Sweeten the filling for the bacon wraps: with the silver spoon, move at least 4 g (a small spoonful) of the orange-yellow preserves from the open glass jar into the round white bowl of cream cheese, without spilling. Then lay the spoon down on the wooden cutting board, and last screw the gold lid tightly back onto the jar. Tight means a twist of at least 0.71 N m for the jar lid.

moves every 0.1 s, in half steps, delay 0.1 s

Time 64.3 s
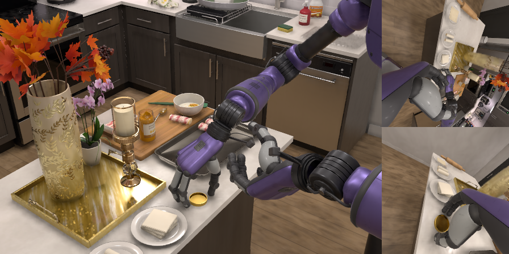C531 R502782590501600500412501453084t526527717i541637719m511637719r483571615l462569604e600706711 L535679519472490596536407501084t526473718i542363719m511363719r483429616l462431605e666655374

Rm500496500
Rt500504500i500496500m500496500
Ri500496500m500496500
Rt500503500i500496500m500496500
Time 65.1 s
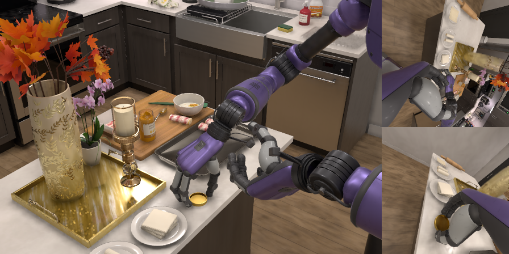C531 R502782590501600500412500453065t527535718i542628719m511626719r483571615l462569604e600706711 L535679519472490596536407501084t526473718i542363719m511363719r483429616l462431605e666655374

Rt499499500i500495500m500501500
Ri500495500
Rt500503500i500499500m500499500
Rt501511498i499497499m500495499r500500496l501500497
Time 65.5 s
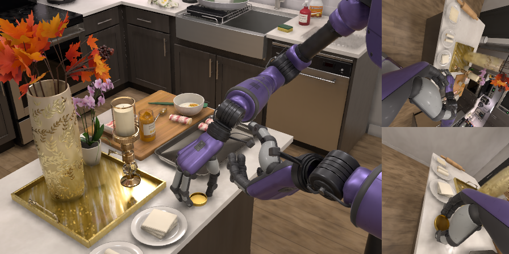C531 R502782590501600500412500453064t526535718i542625720m511626719r483571615l462569604e600706711 L535679519472490596536407501084t526473718i542363719m511363719r483429616l462431605e666655374

Rt501518497i499494498m500492498r500500495l501501495
Rt501518497i499492498m500492498r500500495
Rr500500495l501501496
R501494501r500501495l501501496
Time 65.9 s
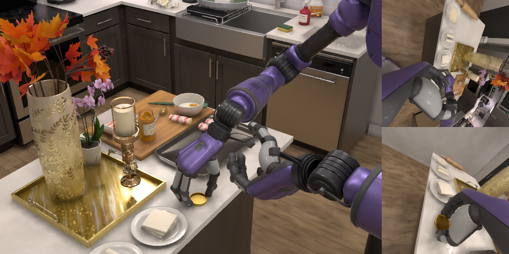C531 R502782590501600500412500453060t527538717i542625719m511624719r483571610l463569599e600706711 L535679519472490596536407501084t526473718i542363719m511363719r483429616l462431605e666655374

R501484501r500501495l501501496
R503466500r500501495l501501496
R503450500m500492498r499501495l500501496
R503428500497500500500
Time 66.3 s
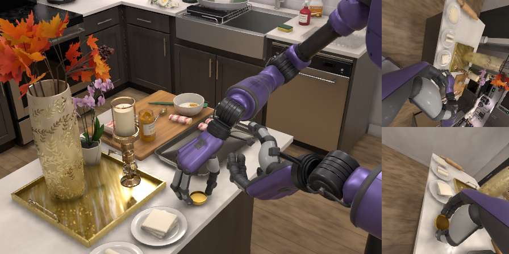C531 R502777590500600500412500453060t527538717i542625719m511624719r483571604l463571594e599705712 L535679519473490596536407501084t526473718i542363719m511363719r483429616l462431605e666655374

R504414501491498498500r499501496l500501496
R506420505481496494500
R510436509471496490500r500502497l500501498e498476538
R512450511464498489500e511480545
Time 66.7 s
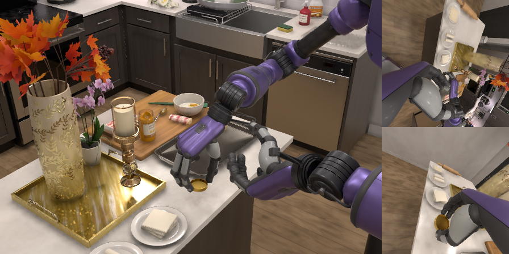C531 R503761590502599490412497452060t527538717i542625719m511624719r483572599l462572590e600700720 L535679519473490596536407501084t526473718i542363719m511363719r483429616l462431605e666655374

R510454509463498491500t501516497r499503499
R510456509463498491500
R512456511463498491500
R512454511461498492500
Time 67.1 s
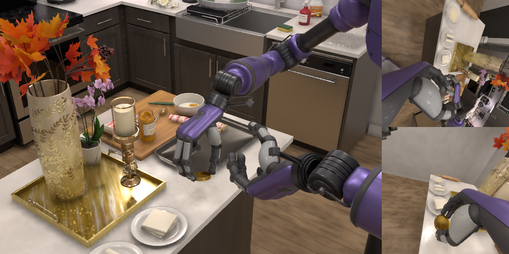C531 R506751590509593464413489451060t527538717i542625719m511624719r482575598l461573589e607697731 L535679519473490596536407501084t526473718i542363719m511363719r483429616l462431605e666655374

R513456509460500491500
R510458509461500489500
R509460508463498491500 L503500503
R510460507463498491500 L499512516
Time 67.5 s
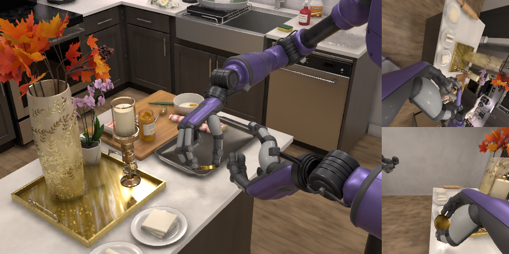C531 R509741590515579441413481454060t527538717i542625719m511624719r482575598l461573589e613695740 L535679519473490596536407501084t526473718i542363719m511363719r483429616l462431605e666655374

R510460507463500491500 L493524534
R510460507464500489500 L489538554e440550537
R510462507463498491500 L484546569
R510464504463498491500 L483554576
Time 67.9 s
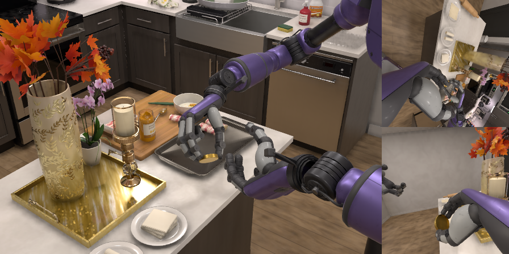C531 R511731590520560422413474458060t527538717i542625719m511624719r482575598l461573589e621700740 L533685527473490596537407500084t526473718i542363719m511363719r483429616l462431605e658663379

R511464502461498489500 L483558579
R513462501461498489500 L483560582
R516462501461496489500 L483560582499498499500
R514466499464496489500 L483560582e436560571
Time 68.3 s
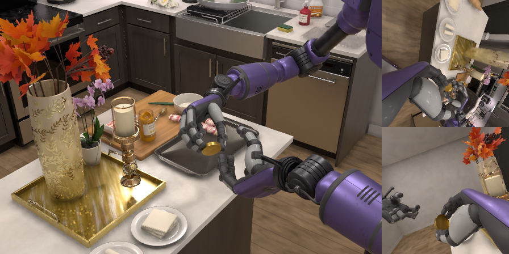C531 R513722590523536410412468465060t527538717i542625719m511624719r482575598l461573589e631713729 L528698545474489596537407499084t526473718i542363719m511363719r483429616l462431605e648677391

R511468499466496490500 L481560580
R510472498471498493500 L481558580
R508478500478498494500e490524445 L483552582
R506488500487498496500e481510464 L484534577
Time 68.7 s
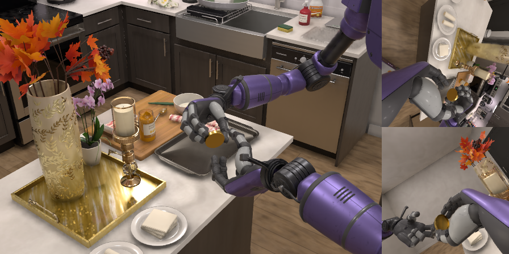C531 R516714589526514404411465471060t527538717i542625719m511624719r482575598l461573589e637721719 L523711562474488596537407499084t526473718i542363719m511363719r483429616l462431605e640689405

L484514572
L485502562
L488496552e452510551
L492494539e458504540
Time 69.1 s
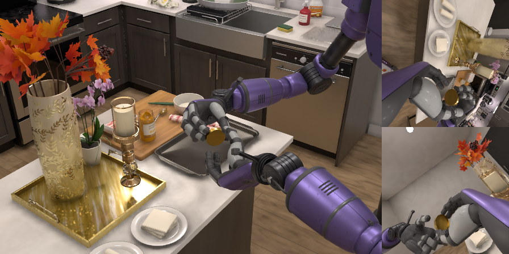C531 R516713589527510404411465471060t527538717i542625719m511624719r482575598l461573589e637721718 L520714575474489596537407499084t526473718i542363719m511363719r483429616l462431605e635695415

L494494530
L500496518
hold
R504498501
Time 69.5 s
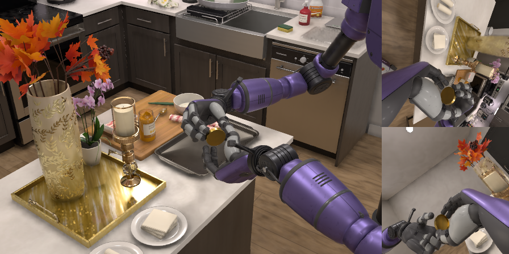C531 R516713589527510404411465471060t527538717i542625719m511624719r482575598l461573589e637721718 L518713582473490596537407500084t526473718i542363719m511363719r483429616l462431605e631697421

hold
hold
hold
hold
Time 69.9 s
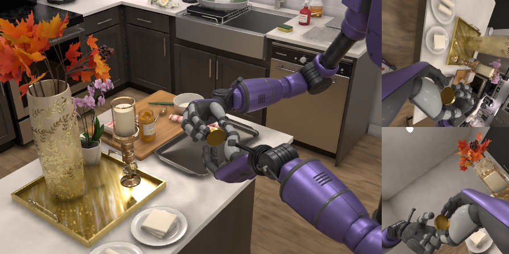C531 R516713589527510404411465471060t527538717i542625719m511624719r482575598l461573589e637721718 L518713582473490596536407501084t526473718i542363719m511363719r483429616l462431605e631697421

hold
hold
Lt500494500i500505500m500505500
hold
